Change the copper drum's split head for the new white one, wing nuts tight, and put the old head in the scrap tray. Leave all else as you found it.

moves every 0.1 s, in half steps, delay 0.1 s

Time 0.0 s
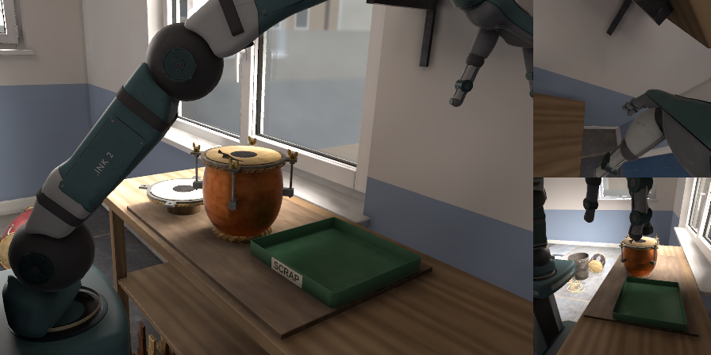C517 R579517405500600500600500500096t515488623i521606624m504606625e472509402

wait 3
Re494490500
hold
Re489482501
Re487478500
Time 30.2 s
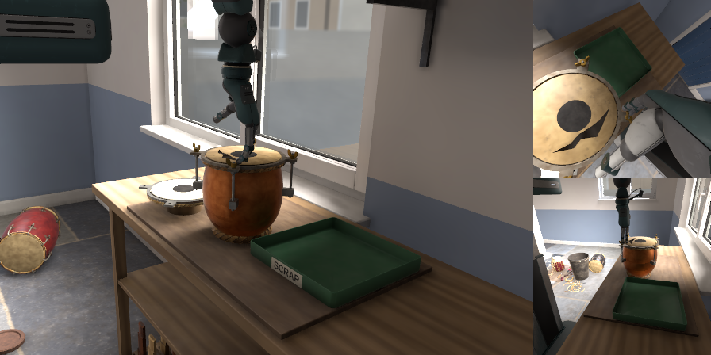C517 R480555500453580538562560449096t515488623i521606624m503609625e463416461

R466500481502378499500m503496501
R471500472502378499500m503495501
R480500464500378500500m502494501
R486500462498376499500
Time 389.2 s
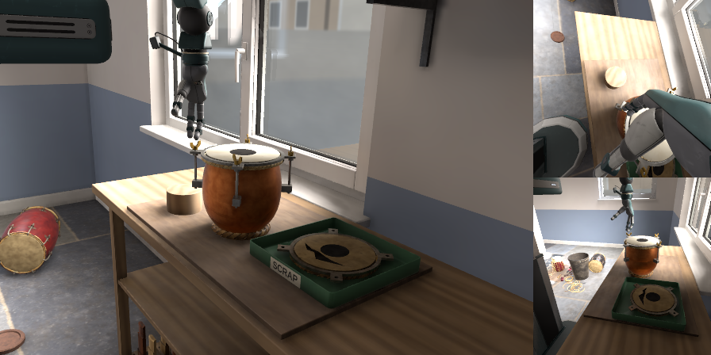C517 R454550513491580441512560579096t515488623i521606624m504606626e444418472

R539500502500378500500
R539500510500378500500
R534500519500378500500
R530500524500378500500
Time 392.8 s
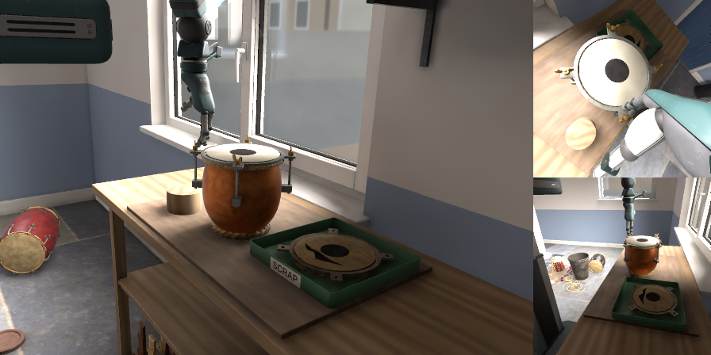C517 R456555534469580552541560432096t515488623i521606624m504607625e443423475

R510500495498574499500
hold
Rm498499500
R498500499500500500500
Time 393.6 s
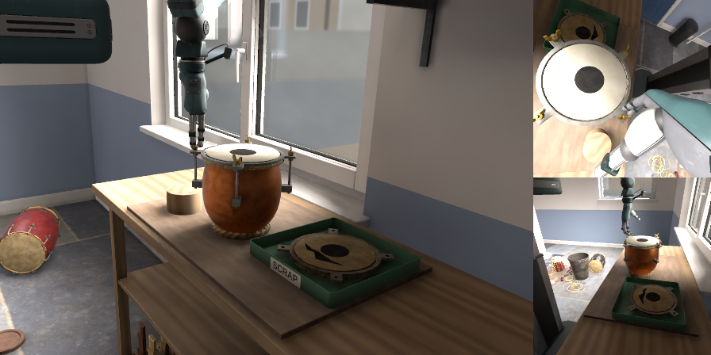C517 R458554534492580560511560421096t515488623i521606624m503607625e442423475

R466482489500378500500
R470484480500378500500m501498500
R476490476500378500500m502500499
R482496469500378500500
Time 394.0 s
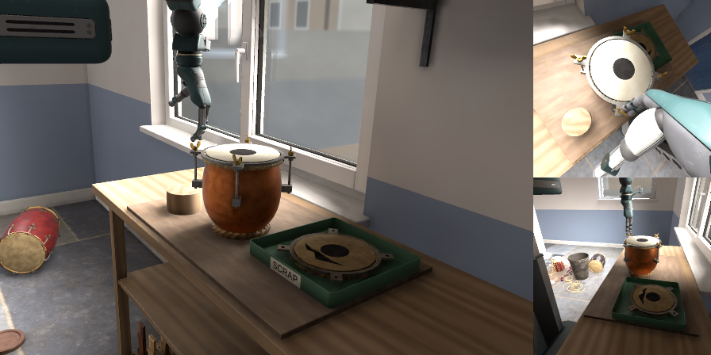C517 R449551531449580533567560457096t515488623i521606624m502605626e441420473

R489498467500378500500m501501500
R497500463500378500500m500501500
R505500464500378500500
R513500464500378500500
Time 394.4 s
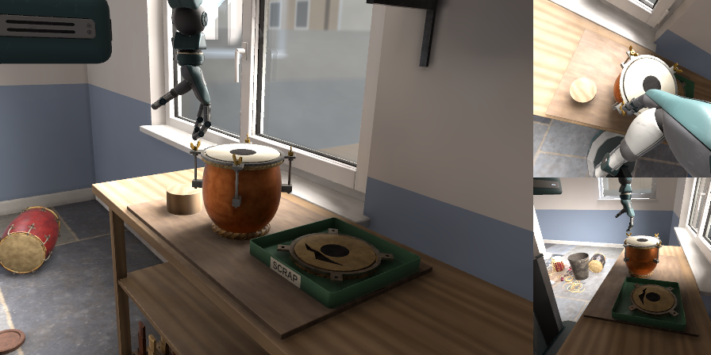C517 R446550522443580482576560525096t515488623i521606624m504606625e442419472

R520500469500380500500
R525500472500378500500
R530500478500378500500
R536500486500378500500
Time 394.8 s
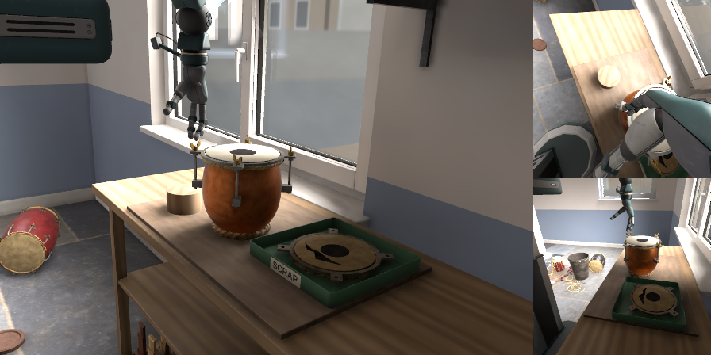C517 R452550514478580444529560575096t515488623i521606624m504606625e444418472

R540500493498378499500
R539500502498378499500
R537498509500378500500
R534498519500378500500
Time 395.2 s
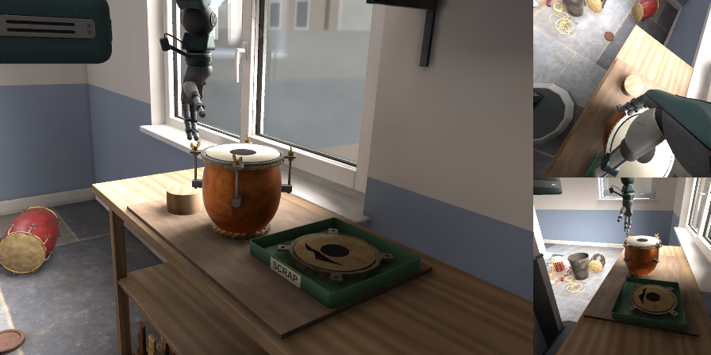C517 R461550512530580448461560570096t515488623i521606624m504606625e445420472

R530500524500378500500
R524502530500378500500
R517500534500378500500
R508500536500378500500
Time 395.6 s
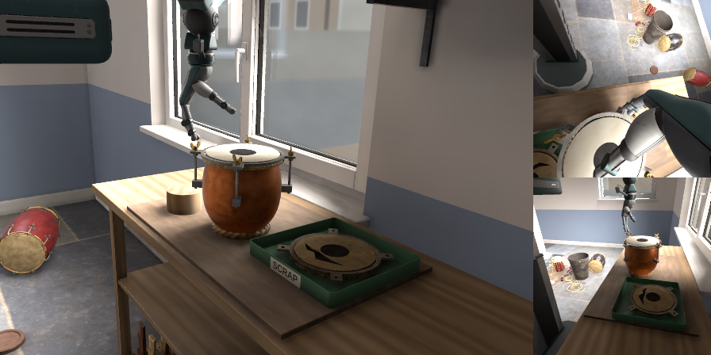C517 R469550520560580496420560505096t515488623i521606624m504606625e445421473

R501500536500378500500
R491510535500378500500
R487520529500394500500
R489522503500476500500
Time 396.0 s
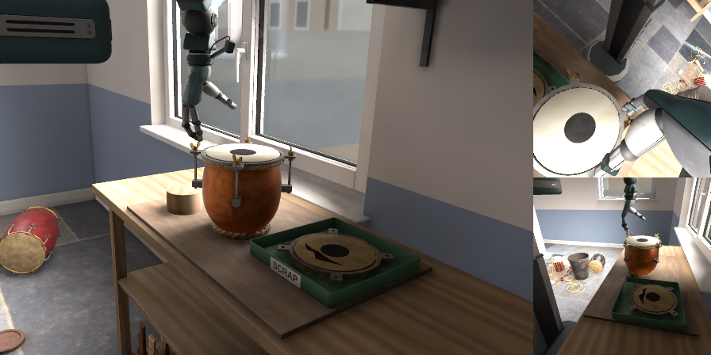C517 R469551528545580539440560447096t515488623i521606624m504606625e444422474

R493518477500566500500
R489508467500612500500
R482502469500622500500
R477502478500622500500
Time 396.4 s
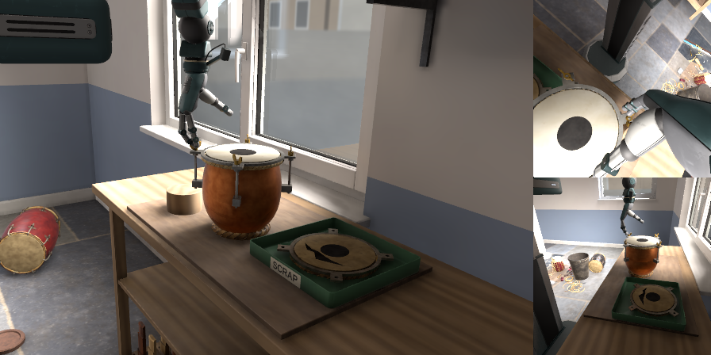C517 R467555524556580522426560471096t515488623i521606624m505604626e443424475

R475500486500622500500m499503500
R476500490500622500500
R476500490500624500500
R476500495500624500500m498503499
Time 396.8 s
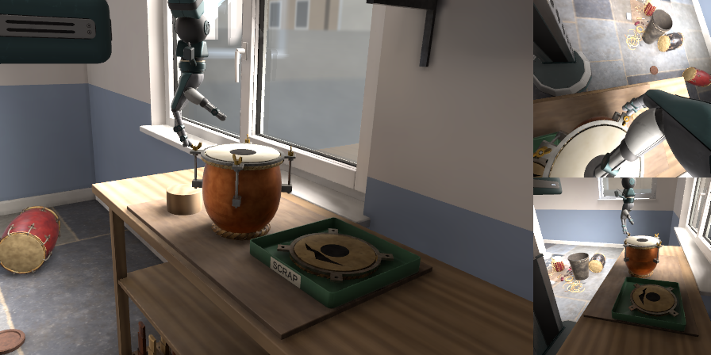C517 R461555519552580470430560539096t515488623i521606624m505606626e442425476

R477500501501624498500
R477502507502622499500
R478502510502622499500m498502499
R481500513500622500500
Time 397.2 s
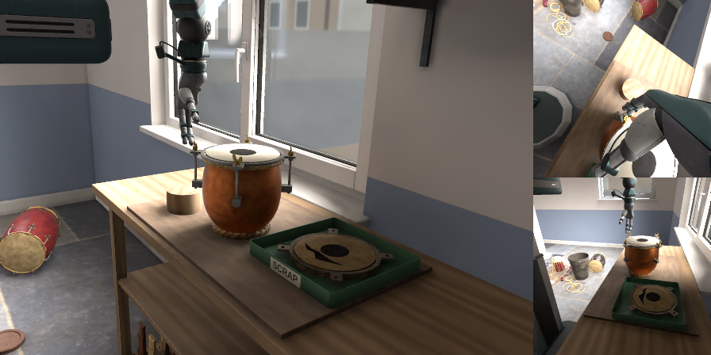C517 R455555518517580442478560577096t515488623i521606624m505607625e443425476

R486500517500622500500m497501500
R492500520500622500500
R494500521500624500500
R498500520500622500500m498500500
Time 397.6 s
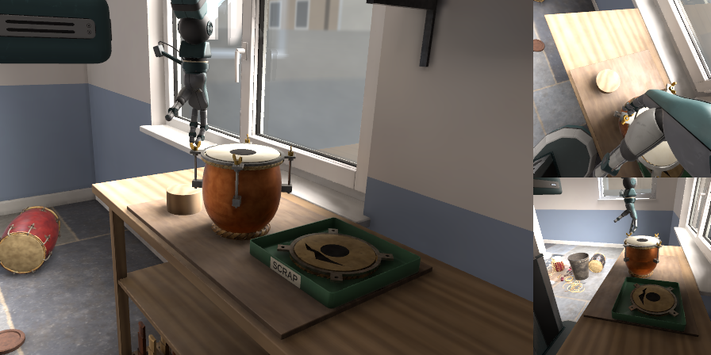C517 R450555522466580450545560566096t515488623i521606624m504608625e443425476

R504500520500622500500
R509500517500624500500m498499500
R512500516500624500500m498499500
R515500513500622500500m498499500
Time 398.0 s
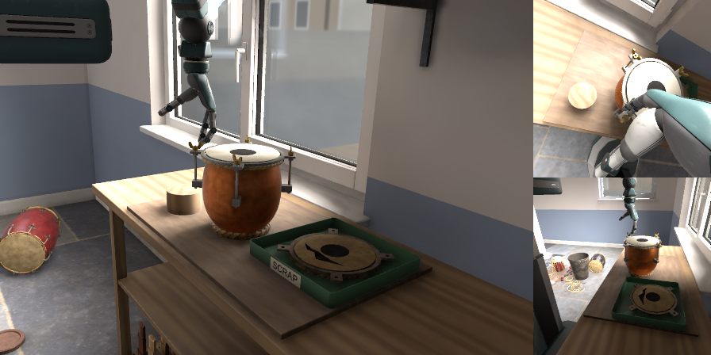C517 R449555529440580496580560506096t515488623i521606624m504608625e444424475

R516500509500622500500
R517500505500622500500m498499500
R518500501498622501500
R520500498498622501500
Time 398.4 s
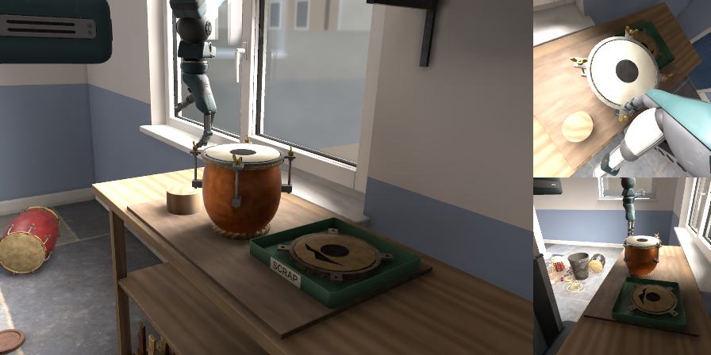C517 R455555534464580548549561437096t515488623i521606624m504607625e443424475

R518500495500616500500m498498501
R510500495500574500500
hold
hold
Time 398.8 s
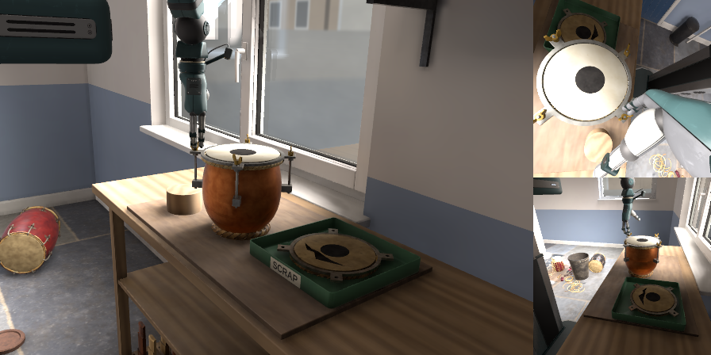C517 R460555534499580561501561420096t515488623i521606624m504606625e442424475

R498500501500500500500
R496498501500492500500
R483492501500452500500
R470486503500406500500
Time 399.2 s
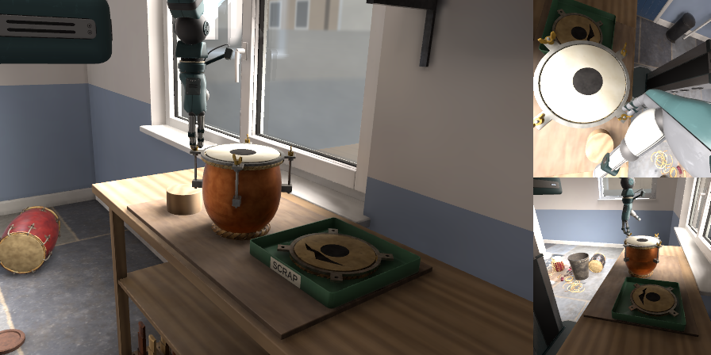C517 R459555533499580560501560420096t515488623i521606624m504606626e442424475

R465482498500382500500m499499500
R466482489500378500500
R470486482500378500500m501500500
R474490475500378500500
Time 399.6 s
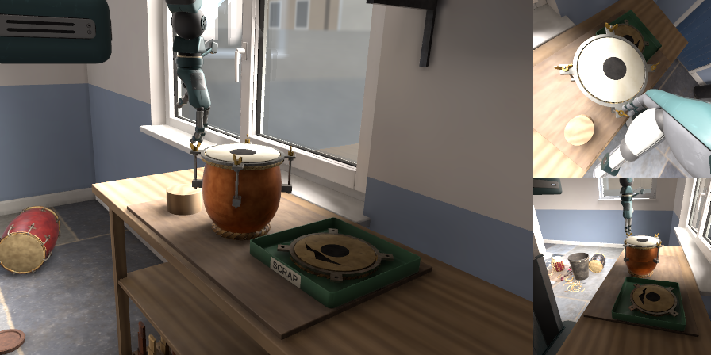C517 R451552532458580543556560443096t515488623i521606624m502606626e441421474

R482496469500378500500
R489498467500378500500
R499500464500378500500
R505500464500378500500
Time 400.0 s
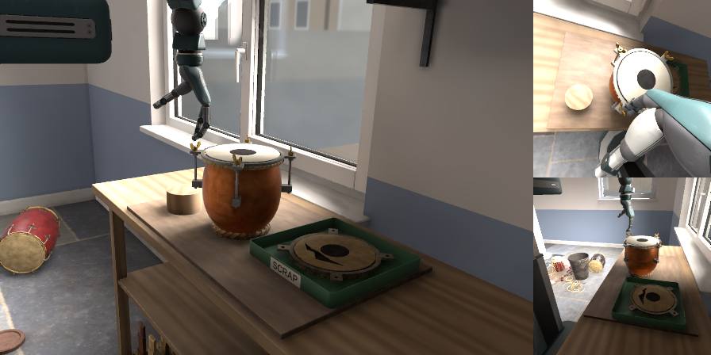C517 R446551523441580488578560516096t515488623i521606624m503606626e442419472

R513500464500378500500
R518500468500378500500
R525500474500378500500
R531500480500378500500
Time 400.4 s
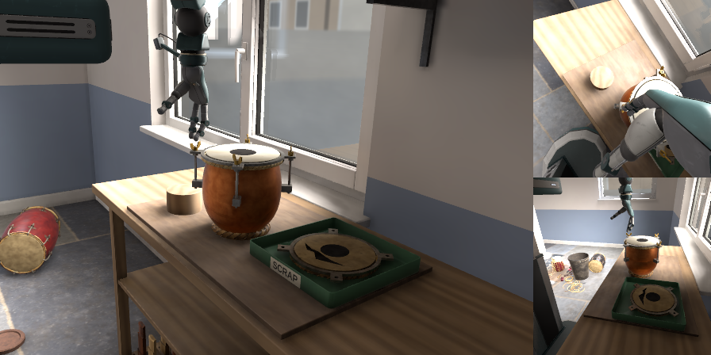C517 R450551515467580450545560567096t515488623i521606624m503606626e443419472

R536500486498378499500
R538498491498378499500
R539498502500378500500
R539500510500378500500
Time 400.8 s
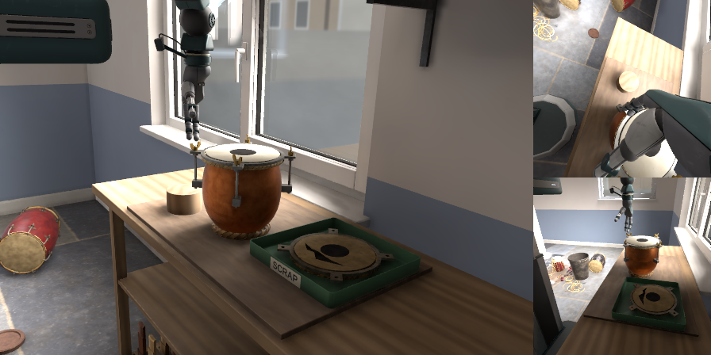C517 R459551512518580442477560576096t515488623i521606624m503606626e445419472

R534500519500380500500
R530500524500378500500
R524500530500378500500
R517500532500378500500
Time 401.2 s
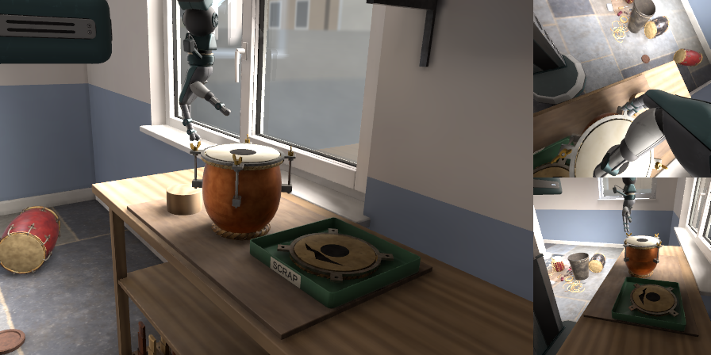C517 R468550517556580477426560531096t515488623i521606624m503606626e445421473

R508500536500378500500
R501502538500378500500
R491512535500378500500
R485520527500394500500
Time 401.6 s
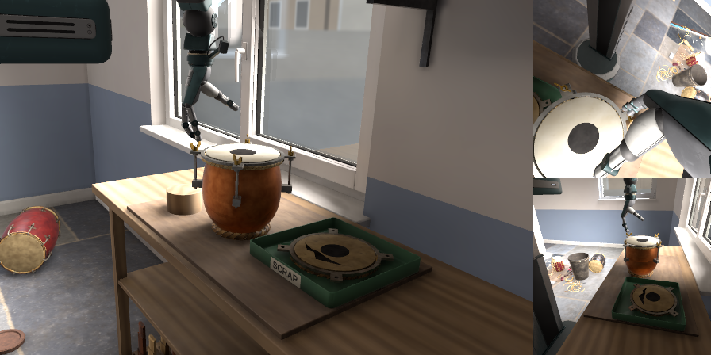C517 R470551526553580529430560462096t515488623i521606624m503606626e445422474

R489522503500476500500
R494516477500566500500
R489508467500612500500
R482502469500622500500m500501499
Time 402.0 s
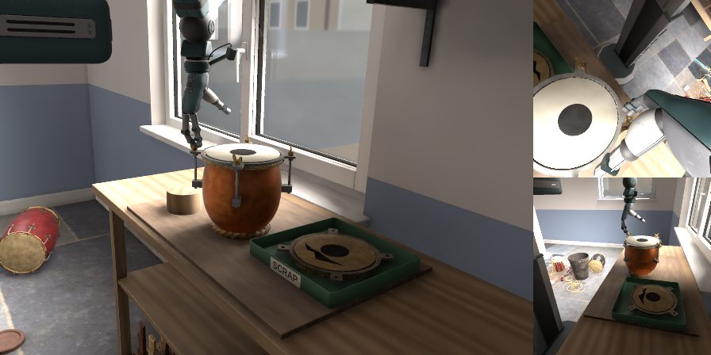C517 R467555528546580539439560448096t515488623i521606624m504605626e444424475

R475502478500622500500m500503499
R475500486500624500500m499504499
R476500490500622500500
R476500490500622500500m498504499
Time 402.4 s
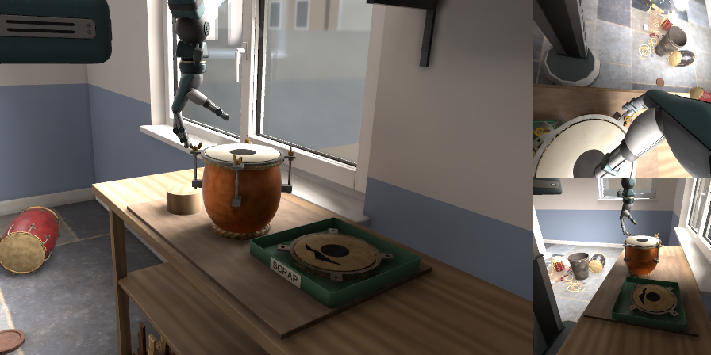C517 R463555521559580489421560514096t515488623i521606624m505605626e442425476

R476500497500622500500
R477500501500624500500
R477500506502624499500
R480500511502622499500m498502500
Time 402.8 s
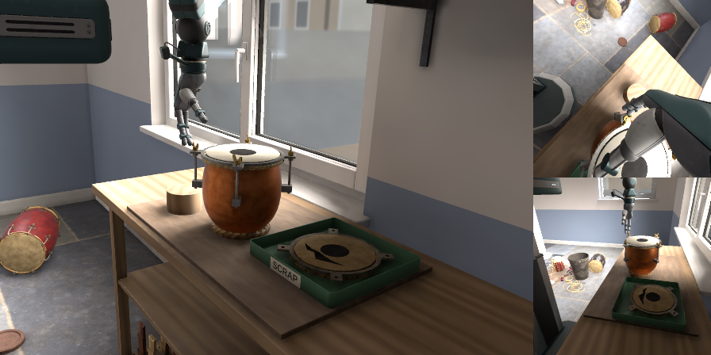C517 R457555518529580447462561570096t515488623i521606624m505607625e443425476

R483500516500622500500
R484500518500622500500
R490502520500624500500m497501500
R494500519500624500500m497500500
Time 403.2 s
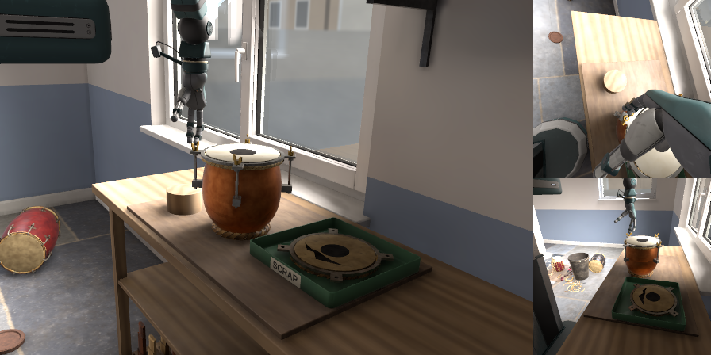C517 R451555521478580444530560574096t515488623i521606624m505608625e443425476

R500500521500624500500
R504500520500622500500
R509502519500622500500m498499500
R510502516500622500500
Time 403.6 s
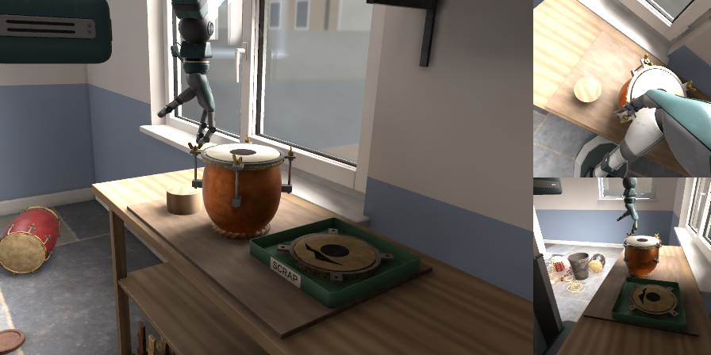C517 R449555528441580489578560515096t515488623i521606624m504608625e444425475

R513500512500622500500m498499500
R516500509500622500500
R519500506500622500500
R520500502498624501500
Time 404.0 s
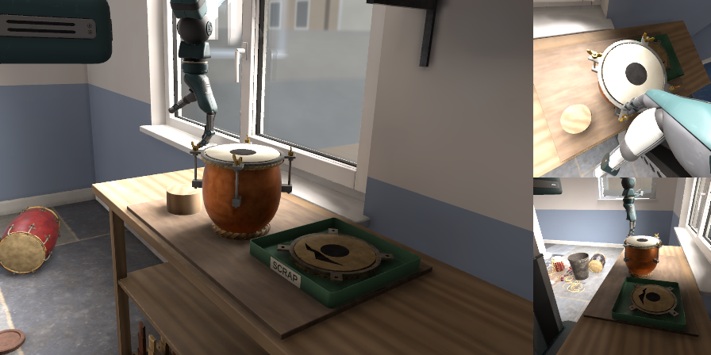C517 R453555533454580539562560449096t515488623i521606624m504607625e443424475

R520500496498622501500m498499500
R517500493500614500500
R508500494500574500500m498499500
R501500498
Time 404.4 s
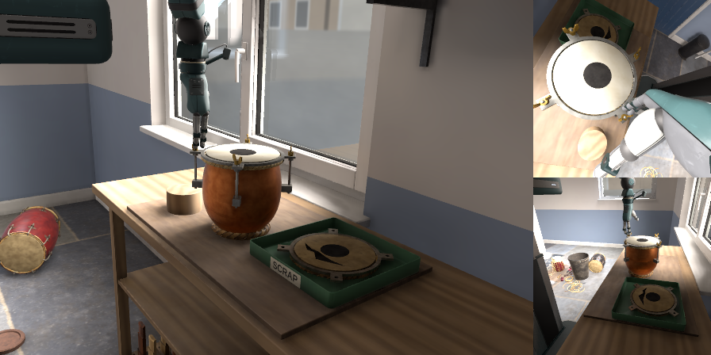C517 R459555534493580560510561421096t515488623i521606624m504607625e443424475

Rm498499500
hold
R498498501500492500500m499498500
R493492504500452500500
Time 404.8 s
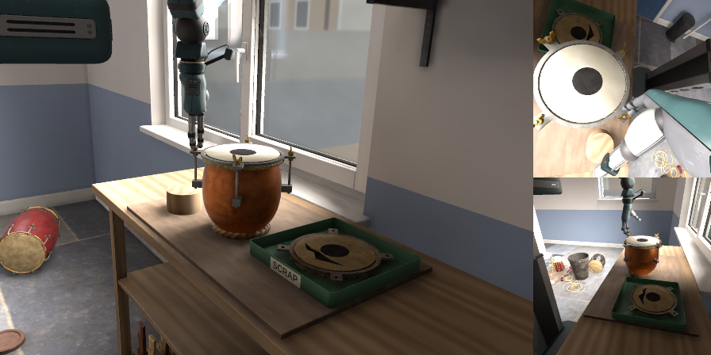C517 R460555533500580560499560420096t515488623i521606624m504607625e442424475

R489486509500408500500
R484482512500384500500
R480482511500380500500m501501500
R474486504500380500500
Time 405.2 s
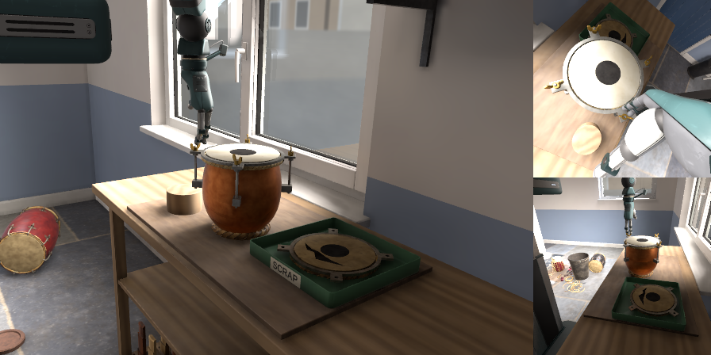C517 R455552535463580548549560437096t515488623i521606624m503605625e443423474

R467492498500380500500
R464496489500380500500
R466498481500382500500
R470500470500380500500
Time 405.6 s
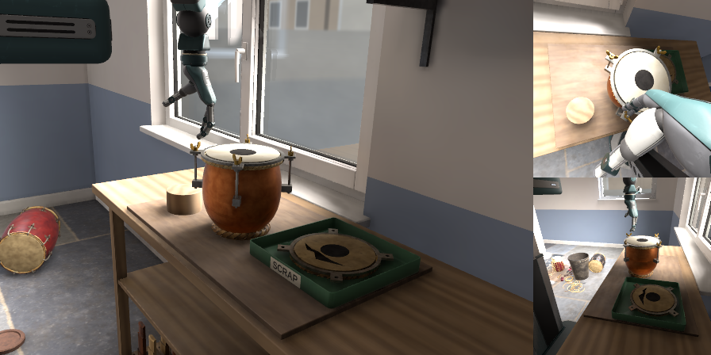C517 R449551533441580509579560488096t515488623i521606624m504606625e442422475

R477500459500380500500
R493500460500380500500
R511500466500380500500
R525510472500380500500
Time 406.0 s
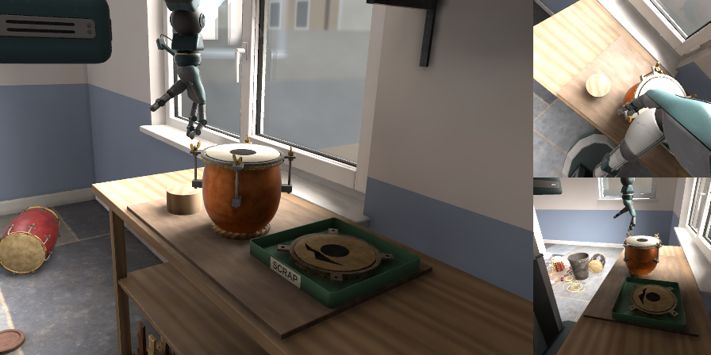C517 R444551524455580460560560553096t515488623i521606624m504606625e441421474

R527520479500396500500
R513522498500474500500
R497518516500558500500
R497510524500602500500
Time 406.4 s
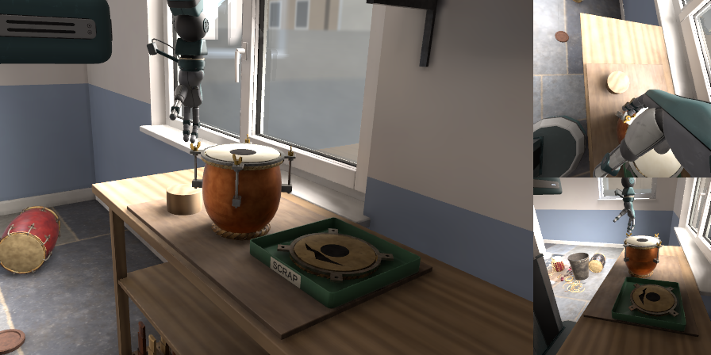C517 R450554520485580442520560578096t515488623i521606624m504606625e442424475

R501504523500612500500
R506500521500614500500
R509498517500614500500
R512500516500614500500
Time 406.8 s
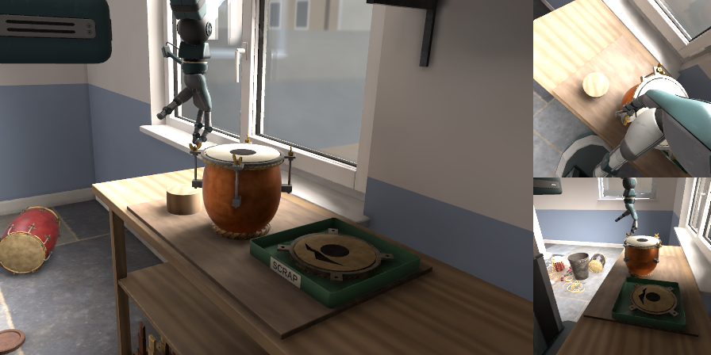C517 R448555526449580468568560542096t515488623i521606624m505606625e443425476

R512500516500612500500m498501500
R514500515500612500500
R517500512500614500500m497502500
R521500506500614500500
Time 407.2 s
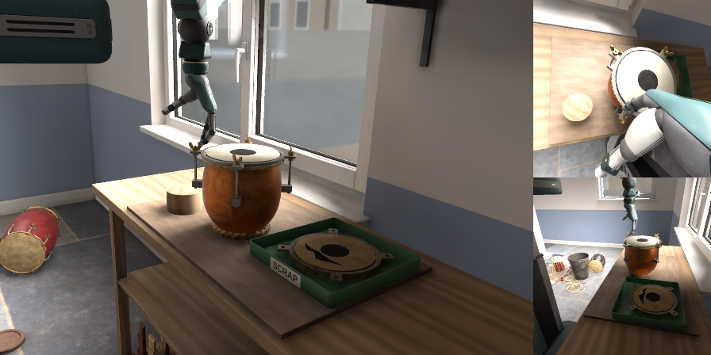C517 R451555532442580516577560480096t515488623i521606624m506606625e443425475

R518498503498600501500
R506492500498538501500m496501500
R494484498500472500500
R489472496500446500500
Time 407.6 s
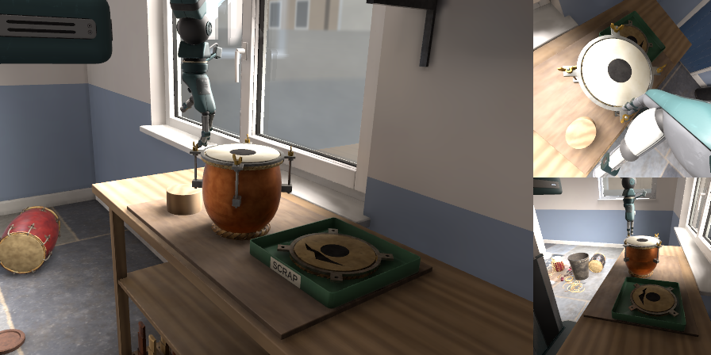C517 R455555534461580546552560439096t515488623i521606624m505607625e443424475

R489464496500450500500
R492474498500470500500m501499500
Rm502499500
hold
